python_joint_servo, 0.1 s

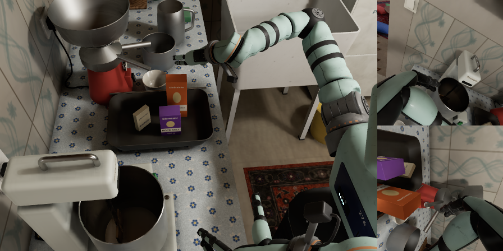R joints -31 101 56 123 82 -100 49, 441 -509 269, 0 -74 -67, 100 1 0, 81, tips 13 -11 103, 18 89 104, 3 90 105. L joints 104 72 -32 122 -119 98 -70, 443 84 463, 20 -89 -40, -85 -37 39, 81, tips 13 10 103, 18 -89 104, 3 -89 105. Torso joints 182. Camera 525 281 950, -6 -62 -79, -100 9 0
right.servo_j([-0.542, 1.759, 0.986, 2.149, 1.438, -1.739, 0.860])
right.gripper.move(0.081)
right.move_thumb(0.013, -0.011, 0.103)
right.move_index(0.018, 0.089, 0.104)
right.move_middle(0.003, 0.090, 0.105)
left.servo_j([1.814, 1.265, -0.553, 2.129, -2.077, 1.709, -1.220])
left.gripper.move(0.081)
left.move_thumb(0.013, 0.010, 0.103)
left.move_index(0.018, -0.089, 0.104)
left.move_middle(0.003, -0.089, 0.105)
torso.move(0.182)

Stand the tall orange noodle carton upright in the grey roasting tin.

finish()
